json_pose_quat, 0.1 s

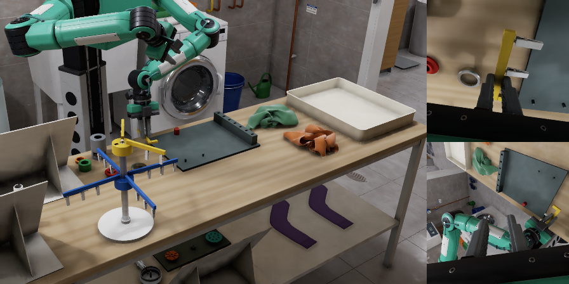R 592 -342 463, 0 74 -67, 1 -67 -74, 28. L 408 -255 90, 21 -17 -96, 51 86 -4, 12. Base. Camera 1459 -1650 1017, -42 77 -48, 87 50 4
{"right": {"position": [0.592, -0.342, 0.463], "rotation": [0.405, -0.915, -0.003, -0.002], "gripper": 0.028}, "left": {"position": [0.408, -0.255, 0.090], "rotation": [0.127, 0.262, 0.955, -0.055], "gripper": 0.012}, "base": [0.000, 0.000, 0.000]}

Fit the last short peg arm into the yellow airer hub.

{"right": {"position": [0.592, -0.341, 0.464]}, "left": {"position": [0.413, -0.245, 0.125], "rotation": [0.133, 0.240, 0.959, -0.074], "gripper": 0.000}}
